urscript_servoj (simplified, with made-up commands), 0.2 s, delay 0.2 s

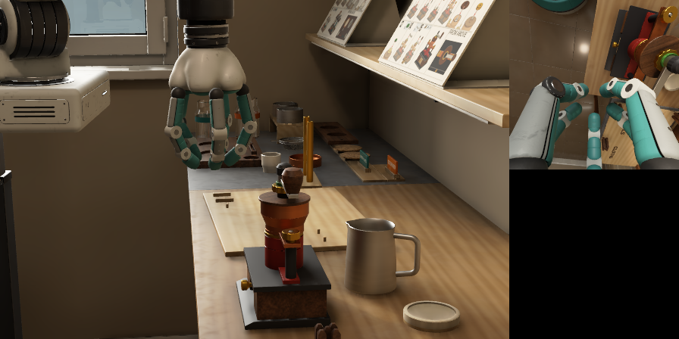R joints 52 29 95 0 55 -14, 411 -443 252, 1 0 -100, 79 -61 1, 35, tips 0 -26 146, 24 -8 146, 15 21 146, -15 21 147, -24 -8 147. Torso joints 761. Base. Camera 472 -1559 488, 0 97 -22, 100 0 -1
servoj([0.9041, 0.5044, 1.6616, 0.0082, 0.9660, -0.2528])
rq_move(198)
set_thumb([0.000, -0.026, 0.146])
set_index([0.024, -0.008, 0.146])
set_middle([0.015, 0.021, 0.146])
set_ring([-0.015, 0.021, 0.147])
set_little([-0.024, -0.008, 0.147])
set_torso([0.761])
set_base([0.000, 0.000, 0.0000])

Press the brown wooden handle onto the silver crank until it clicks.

servoj([0.9532, 0.4678, 1.7670, 0.0024, 0.9040, -0.4873])
set_thumb([0.000, -0.025, 0.146])
set_index([0.024, -0.008, 0.147])
set_ring([-0.015, 0.020, 0.146])
set_little([-0.025, -0.008, 0.147])
